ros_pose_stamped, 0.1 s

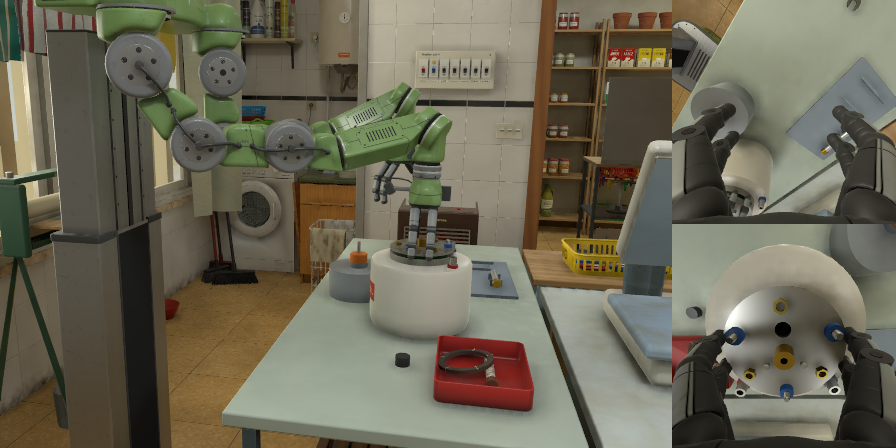R 586 63 176, -3 -1 -100, -1 100 -1, 126, tips 19 -71 147, 18 72 147, -18 72 147, -18 -71 147. L 508 385 230, 0 0 -100, 77 64 0, 109, tips 19 62 147, 18 -62 147, -18 -63 147, -18 63 147. Base. Camera 646 -1235 503, -19 96 -21, 98 19 1
right_pose: {position: {x: 0.5857, y: 0.0628, z: 0.1760}, orientation: {x: 0.006, y: -1.000, z: 0.005, w: 0.013}}
right_gripper: {position: 0.1261}
right_thumb: {thumb_x: 0.0188, thumb_y: -0.0708, thumb_z: 0.1468}
right_index: {index_x: 0.0184, index_y: 0.0716, index_z: 0.1466}
right_middle: {middle_x: -0.0184, middle_y: 0.0718, middle_z: 0.1465}
right_ring: {ring_x: -0.0184, ring_y: -0.0709, ring_z: 0.1466}
left_pose: {position: {x: 0.5082, y: 0.3847, z: 0.2297}, orientation: {x: 0.424, y: 0.906, z: 0.000, w: 0.002}}
left_gripper: {position: 0.1086}
left_thumb: {thumb_x: 0.0186, thumb_y: 0.0623, thumb_z: 0.1471}
left_index: {index_x: 0.0184, index_y: -0.0622, index_z: 0.1467}
left_middle: {middle_x: -0.0184, middle_y: -0.0630, middle_z: 0.1469}
left_ring: {ring_x: -0.0184, ring_y: 0.0625, ring_z: 0.1468}
base: {forward: 0.0000, left: 0.0000, turn_left: 0.000}

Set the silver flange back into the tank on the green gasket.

right_pose: {position: {x: 0.5858, y: 0.0628, z: 0.1783}, orientation: {x: 0.006, y: -1.000, z: 0.006, w: 0.015}}
right_gripper: {position: 0.1119}
right_thumb: {thumb_x: 0.0166, thumb_y: -0.0388, thumb_z: 0.1515}
right_index: {index_x: 0.0234, index_y: 0.0287, index_z: 0.1516}
right_middle: {middle_x: -0.0134, middle_y: 0.0198, middle_z: 0.1505}
right_ring: {ring_x: -0.0134, ring_y: -0.0269, ring_z: 0.1507}
left_pose: {position: {x: 0.5084, y: 0.3848, z: 0.2296}, orientation: {x: 0.424, y: 0.905, z: 0.000, w: 0.002}}
left_gripper: {position: 0.1092}
left_thumb: {thumb_x: 0.0186, thumb_y: 0.0622, thumb_z: 0.1472}
left_index: {index_x: 0.0184, index_y: -0.0625, index_z: 0.1466}
left_ring: {ring_x: -0.0184, ring_y: 0.0629, ring_z: 0.1467}
base: {forward: 0.0001, left: 0.0000, turn_left: 0.000}
